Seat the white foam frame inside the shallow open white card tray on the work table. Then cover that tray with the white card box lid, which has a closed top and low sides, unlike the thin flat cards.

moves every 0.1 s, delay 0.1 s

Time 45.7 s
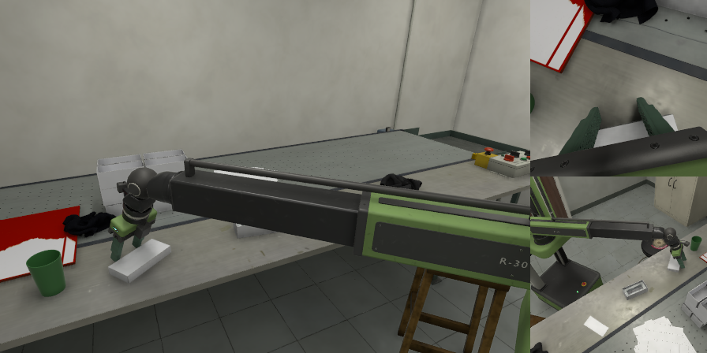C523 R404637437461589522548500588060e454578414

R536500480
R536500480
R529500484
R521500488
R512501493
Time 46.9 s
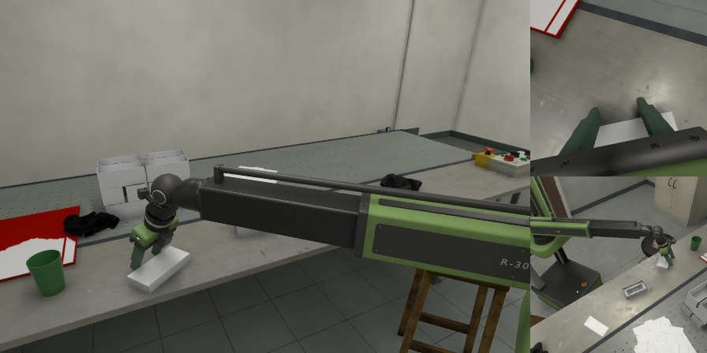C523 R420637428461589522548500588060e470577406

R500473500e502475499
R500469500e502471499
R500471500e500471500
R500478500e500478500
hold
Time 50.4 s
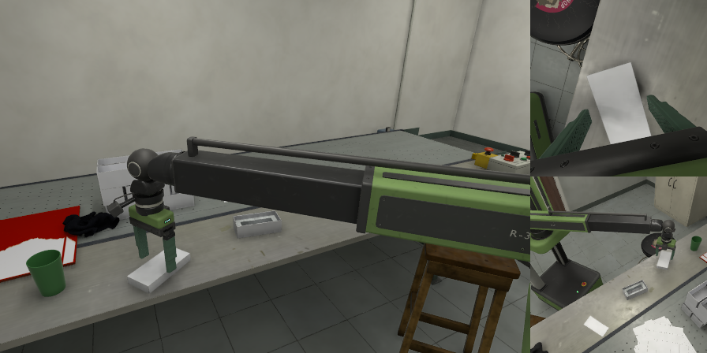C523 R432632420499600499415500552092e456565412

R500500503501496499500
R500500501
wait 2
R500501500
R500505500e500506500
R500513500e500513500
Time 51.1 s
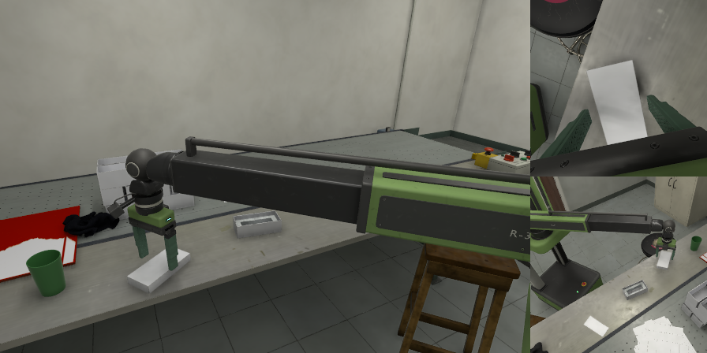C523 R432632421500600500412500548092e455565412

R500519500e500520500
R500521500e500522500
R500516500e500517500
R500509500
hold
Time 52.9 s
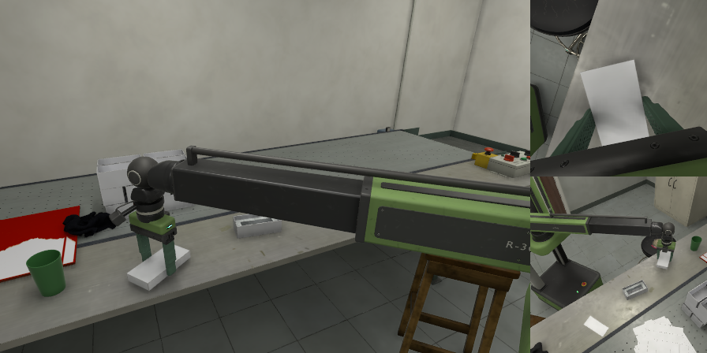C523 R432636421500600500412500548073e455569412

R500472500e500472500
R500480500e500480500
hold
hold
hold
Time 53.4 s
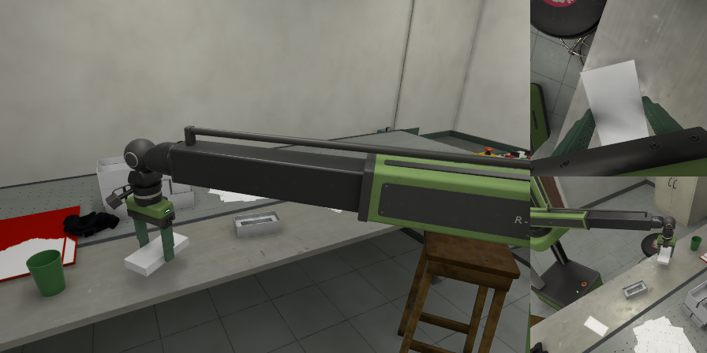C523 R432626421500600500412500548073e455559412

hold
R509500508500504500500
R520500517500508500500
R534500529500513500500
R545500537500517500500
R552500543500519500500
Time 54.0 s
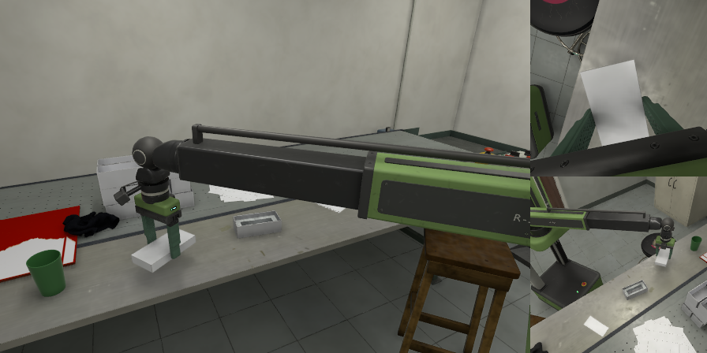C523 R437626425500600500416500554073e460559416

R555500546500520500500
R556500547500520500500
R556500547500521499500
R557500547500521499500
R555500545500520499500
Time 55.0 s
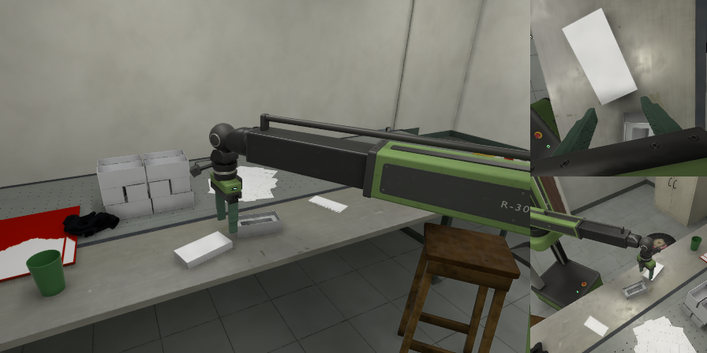C523 R473626455499600500449500586072e494559442

hold
R490500492500496500520
R479500483500492500500
R465500471500488500500
R457500465500485499500
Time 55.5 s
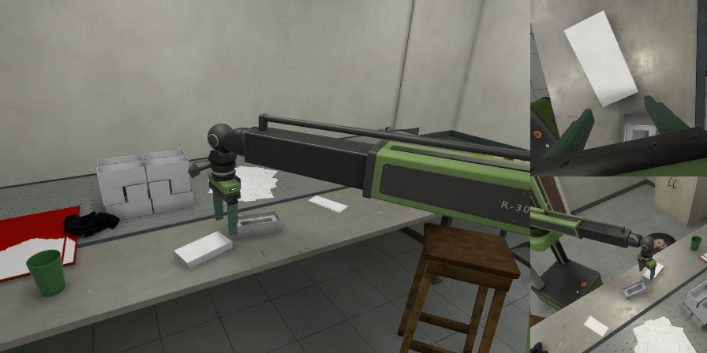C523 R471626454500600500447500584090e492559440

R460500467500486499500
R469500475500489500500
R482500485500493500500
hold
hold
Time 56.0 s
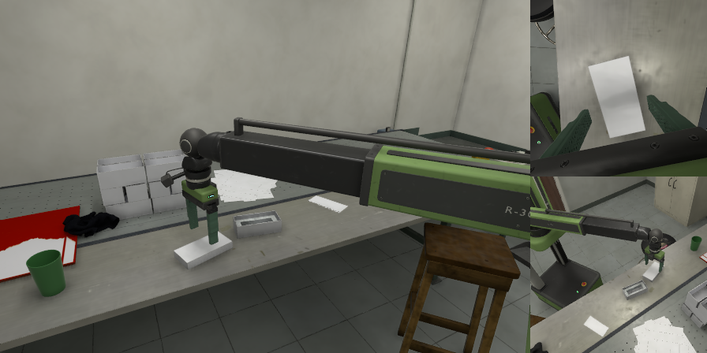C523 R457626442501600500433500574092e478559431

hold
hold
R500502500
R500508500e501509500
R500516500e501516500
R500521500e501521500
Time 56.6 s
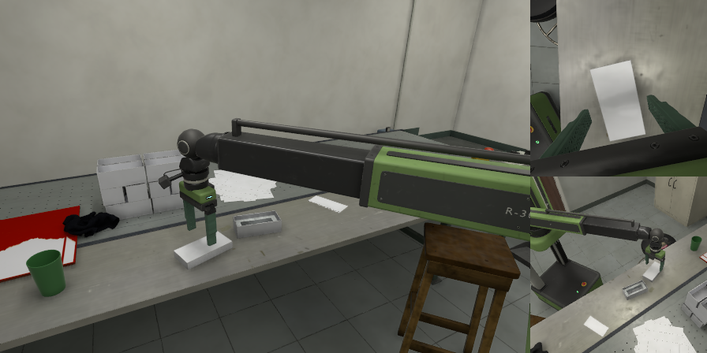C523 R456627442501600500432500573092e478560430

R500518500e501519500
R500511500
hold
hold
hold
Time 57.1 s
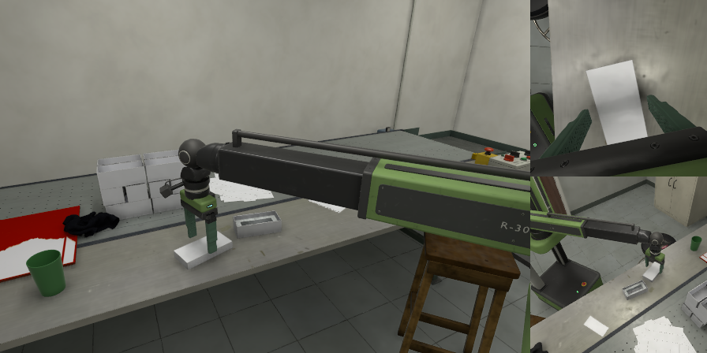C523 R456633442501600500432500573092e478566430

R500502500
R500507500e500508500
R500515500e500515500
R500520500e500520500
R500520500e500520500
hold
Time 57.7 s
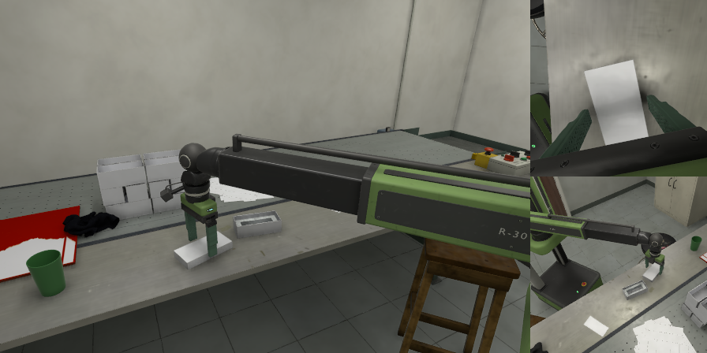C523 R456636442501600500432500573092e478569430

hold
hold
hold
R500500500500500500480
hold
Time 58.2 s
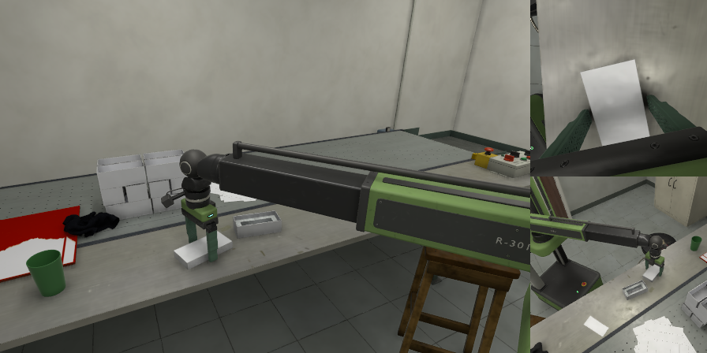C523 R456639442501600500432500573092e478572430

hold
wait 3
R500499500
R500494500e500494500
R500486500e500486500
R500476500e500479500
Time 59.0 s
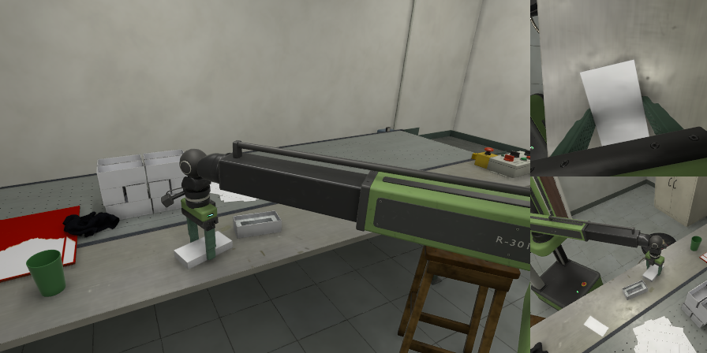C523 R456639442501600500432500573073e478572430

R500470500e500473500
R500468500e500471500
R500472500e500472500
R500480500e500481500
hold
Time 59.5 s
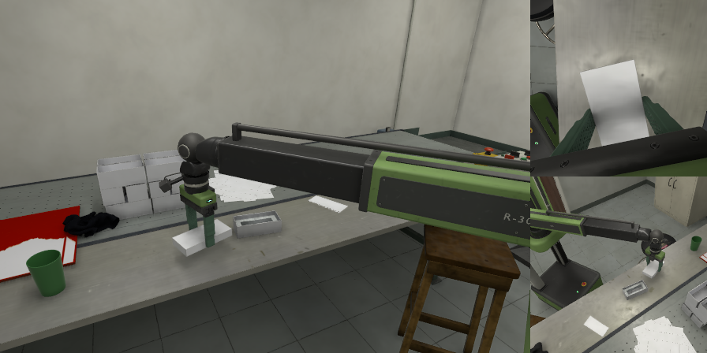C523 R456628442501600500432500573073e478562430

hold
hold
hold
R507500507500503500500
R517500514500506500500
R529500525500511500500
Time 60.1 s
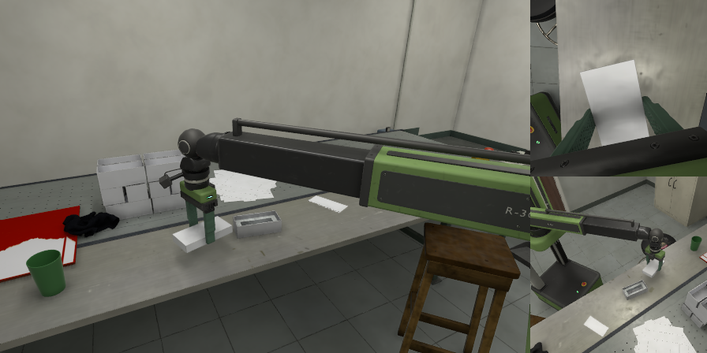C523 R457626442501600500433500574073e478559430

R539500532500514500500
R544500537500516500500
R547500539500517500500
R548500539500517500500
R548500539500518500500
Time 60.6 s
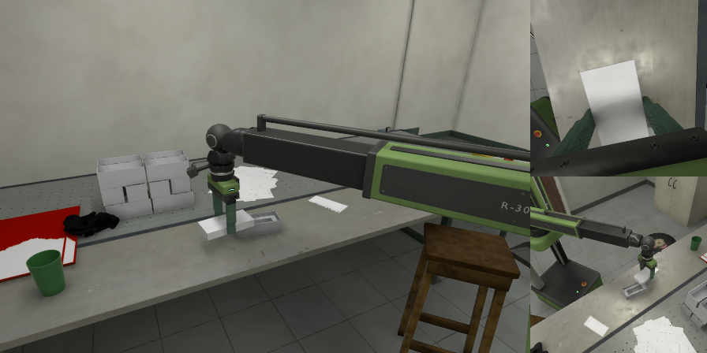C523 R473626456500600500449500586073e492559441

R547500539500517500500
R544500537501516499500
R535500530501513499500
R526500521500509499500
R515500512500505500500
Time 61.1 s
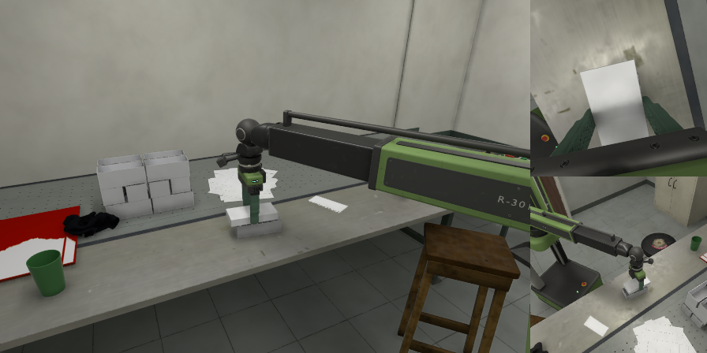C523 R490626470500600500470500595073e508559453

hold
hold
hold
hold
R500503500
R500509500e499509500
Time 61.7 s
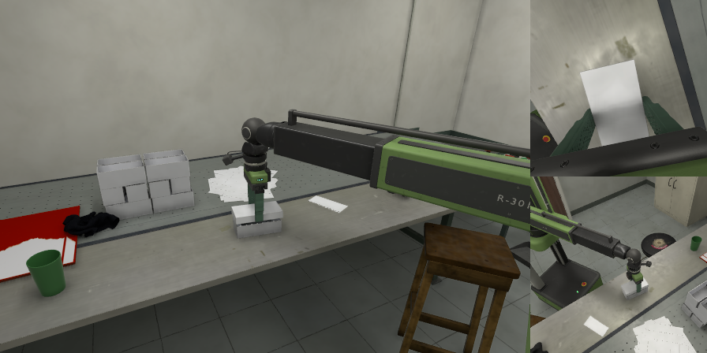C523 R493626472500600500472500596073e512559456

R500517500e499518500
R500523500e499523500
R500524500e499524500
R500518500e499518500
hold
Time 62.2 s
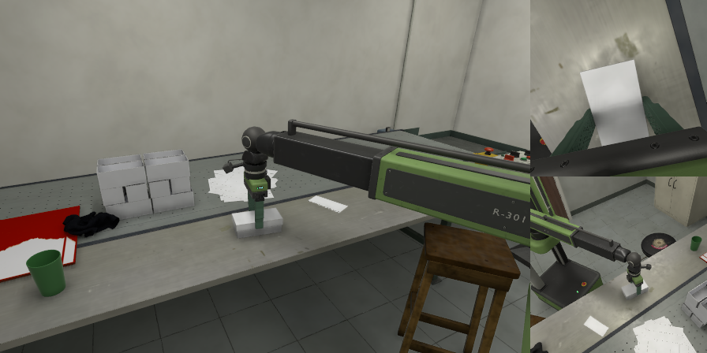C523 R493633472500600500472500596073e512565456

hold
hold
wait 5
R499500501500500500536
hold
hold
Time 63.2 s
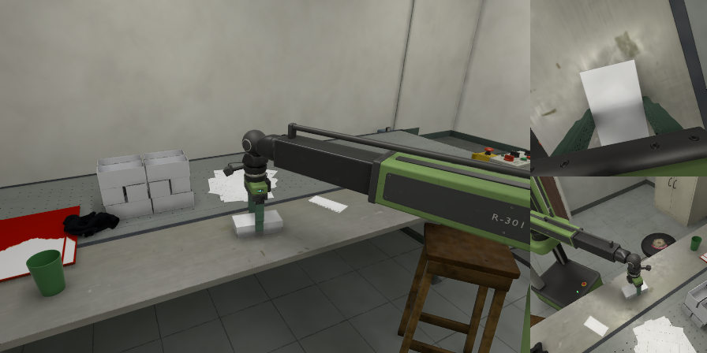C523 R493635472500600500472500596074e512568456

R500500500
hold
hold
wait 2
R500498500
R500492500e500492500
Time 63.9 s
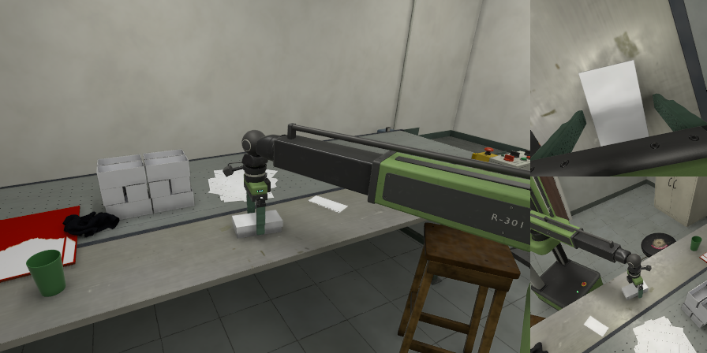C523 R493635473500600500472500596110e512568456

R500483500e500483500
R500473500e500476500
R500466500e500472500
R500463500e500470500
R500464500e500470500
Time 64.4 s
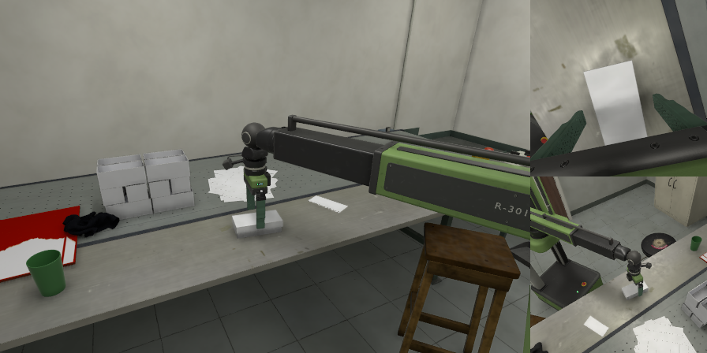C523 R493628472500600500472500596110e512561456

R500468500e500470500
R500476500e500476500
hold
hold
hold
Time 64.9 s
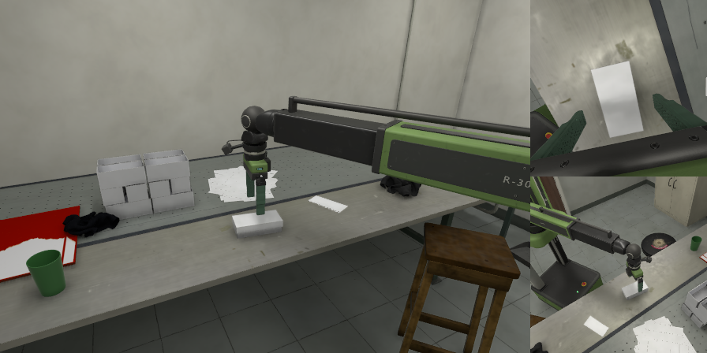C523 R493618472500600500472500596110e512551456

hold
hold
hold
hold
hold
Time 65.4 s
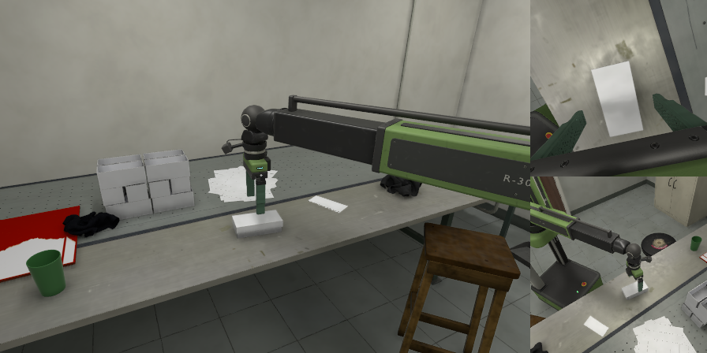C523 R493617472500600500472500596110e512550456

hold
hold
hold
hold
hold
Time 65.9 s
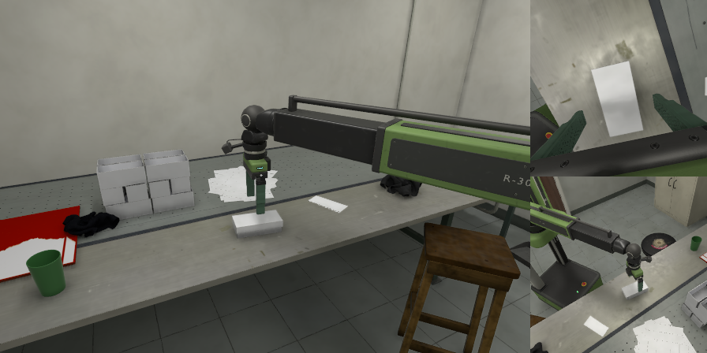C523 R493617472500600500472500596110e512550456

done
